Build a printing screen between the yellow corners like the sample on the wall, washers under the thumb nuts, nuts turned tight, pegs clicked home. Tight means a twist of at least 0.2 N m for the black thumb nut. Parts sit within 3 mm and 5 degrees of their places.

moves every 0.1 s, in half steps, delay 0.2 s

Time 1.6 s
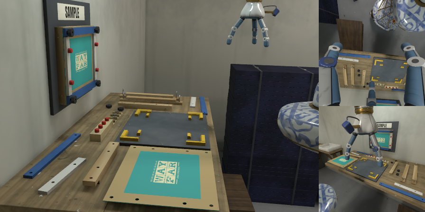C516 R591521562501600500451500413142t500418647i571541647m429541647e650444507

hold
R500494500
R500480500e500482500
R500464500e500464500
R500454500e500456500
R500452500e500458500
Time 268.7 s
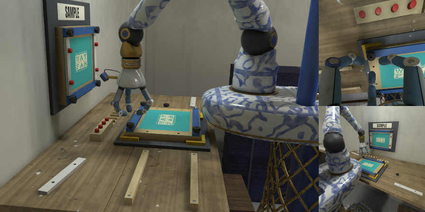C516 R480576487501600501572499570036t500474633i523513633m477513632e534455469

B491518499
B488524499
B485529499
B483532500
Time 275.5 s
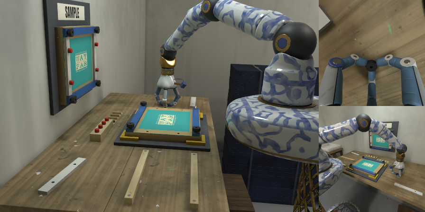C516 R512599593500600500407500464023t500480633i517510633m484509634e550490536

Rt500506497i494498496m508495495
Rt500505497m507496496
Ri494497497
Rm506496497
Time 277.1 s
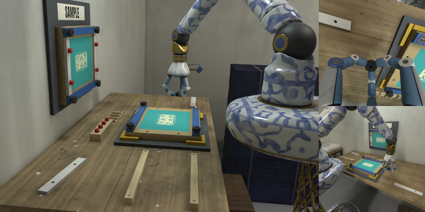C516 R524582574500600500460500408020t500480632i515508632m485508632e564462528

R542498433500416498500
R541502435498418498500e529474483
R538506440498424498500e531482491
R529512454498442500500e531494503
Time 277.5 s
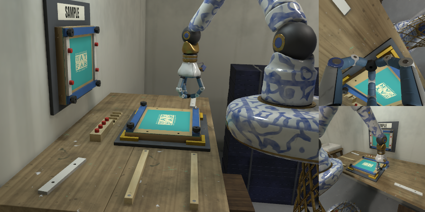C516 R534579557500600500532500405020t500480632i515508632m485508632e573454523

R520514471498462500500e525502511
R509510486498482500500e514504509
R501502496i494496496m506494496e505502503
Rt500505498i495497497m505495497e502502502
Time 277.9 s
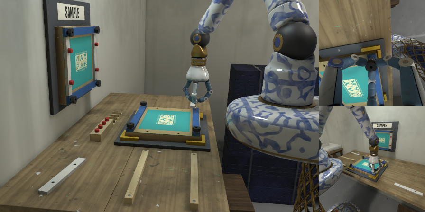C516 R540582547501600499570499429020t500480632i515508632m485508632e579451523

hold
hold
Rt500505497
hold
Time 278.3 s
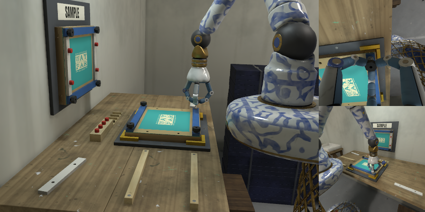C516 R541582546500600499572499430021t500480633i515508632m485508633e580452523

hold
R500504500500500502500
R500510500501500506500e512506509
R500512500e513508513
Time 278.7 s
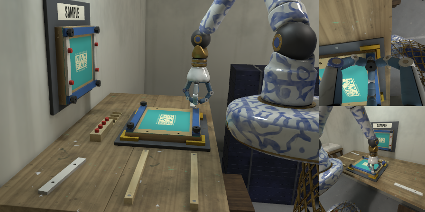C516 R541582546500600499572499430021t500480633i515508632m485508633e580452523

R500512500e507510513
R500512500500500502500e502508510
R500510500i496496497e497506507
R500506500e497504503
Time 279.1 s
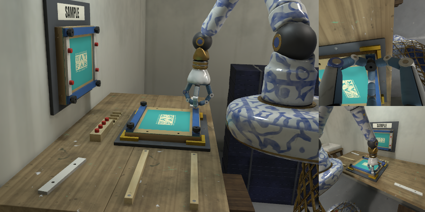C516 R541584546498600499572501430021t500480633i515508632m485508633e582454526

Re498502500
hold
hold
R500500502500526500500t500506497i495496497m507495495
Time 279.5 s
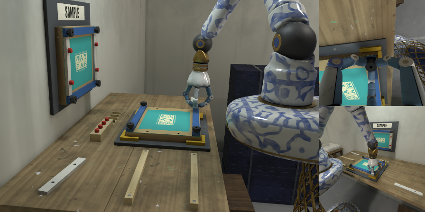C516 R540586546497600499572502430021t500479633i515508632m485508633e582454527

R500500500500556500500t500507496i495495496
R500500498500584500500i494495496m508493494
R500500498500604500500
R500500498500612500500t500508495i492495495m509493494
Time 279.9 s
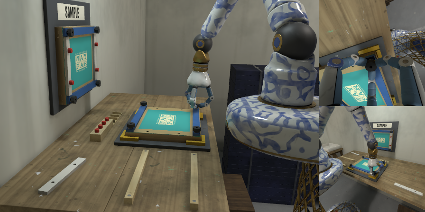C516 R540586546497600500549502413021t500480633i516508632m485508632e580454525

R500500500500612500500t500509495i491494494m510492493
R500500500500612500500
R500500500500614500500t500509495m510492492
R500500500500614500500
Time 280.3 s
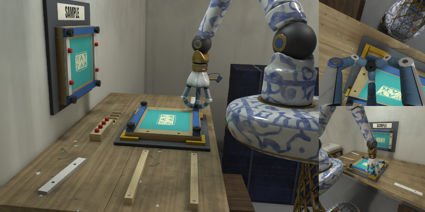C516 R540586546499600502468502405020t500480632i515508631m485508632e571451520

R500500500500612500500
R500500500500612500500
R502500500500612500500
R502500500500612500500e462506476
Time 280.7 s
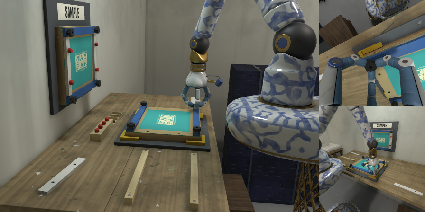C516 R540586547501600503407503462020t500480632i515508631m485508632e563451514

R502500498500614500500
R502500498500614500500
R502500500500612500500
R502500500500612500500
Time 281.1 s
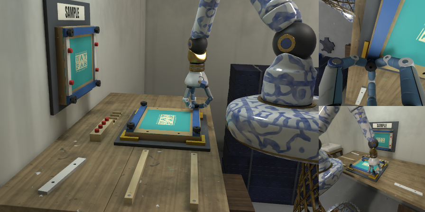C516 R540586547504600502411503546020t500480632i515508631m485508632e555452509

R502500498500612500500
R502500498500614500500
R502500498500614500500
R502500498500612500500
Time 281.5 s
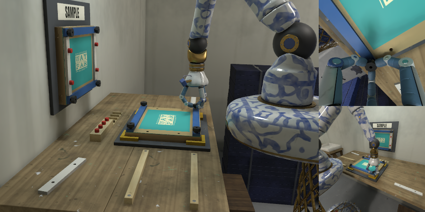C516 R541586547504600499477502597020t500480632i515508631m485508632e549454506

R500500498500612502500
R500500498500612500500
R502500498500612500500m509491493
R500500498500612500500
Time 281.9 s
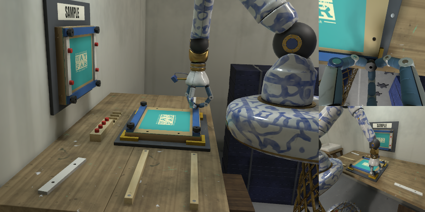C516 R541586547502600497550502587020t500480632i515508631m485508632e543456502

R502500498500612500500
R502500498500614500500e469518474
R500500498500614500500
R500500498502612500500
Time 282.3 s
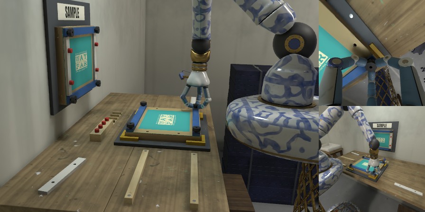C516 R541586547499600497600501509020t500480632i515508631m485508632e538459499

R500500498502612500500
R500500498500612500500
R500500500500612500500
R500500500500614500500
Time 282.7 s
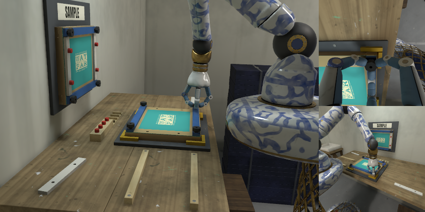C516 R541586547497600500572502430020t500480632i515508631m485508632e532463493

R500500498500610500500
R500500498500592500500t500509494i493494495
R500500500500570500500e482520484
R500500500500538500500
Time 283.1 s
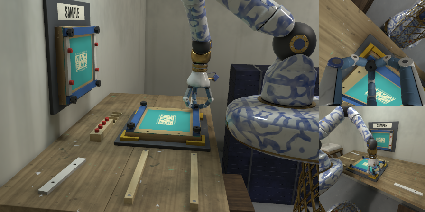C516 R541586547499600503498503400020t500480632i515508631m485508632e527467487

R500500500500512500500
Rt500507496i496497498m506493496
hold
Rt500505497i497497498m505495496
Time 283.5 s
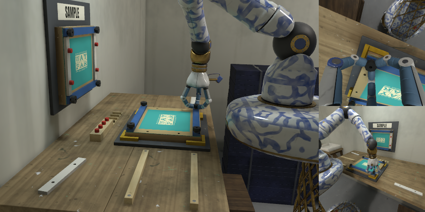C516 R541586547499600504473503404020t500479632i515507632m485508632e524470485

R502500500498492500500t500502499i499499499m502498499
R502500500498482500500t500499500i500500499m500500499
R502500500500462500500t500499500i501500500m499501500
R500500500500438500500t500498500i502500500m499501500
R500500502500412500500t500498500i502500500m499501500
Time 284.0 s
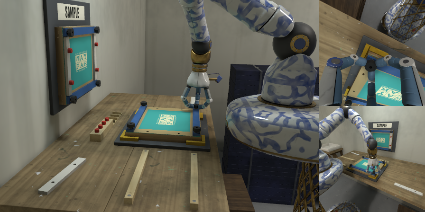C516 R541586547499600503483502401023t500478632i516509631m484508633e525469486

R500500502500394500500t500498500i503501500m499501500
R500498502500386500500
R500498502500384498500t500501500i501500500e521484520
R500498502500384498500i501501501m498502500
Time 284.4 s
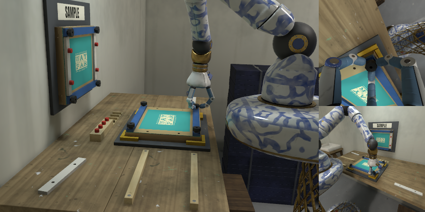C516 R541586547498600501541502409026t500476632i518509632m483509633e529465490

R500498502500384500500
R502500502500384500500i501502501
R500500502500384500500
R498498500500384500500
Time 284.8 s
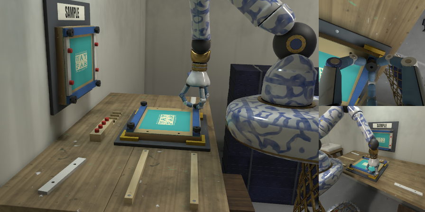C516 R541586547499600498599500484029t500477632i519510632m481511633e534461495

R498498500500386500500
R498498500500386500500
R498500500500384500500
R500500500500384500500
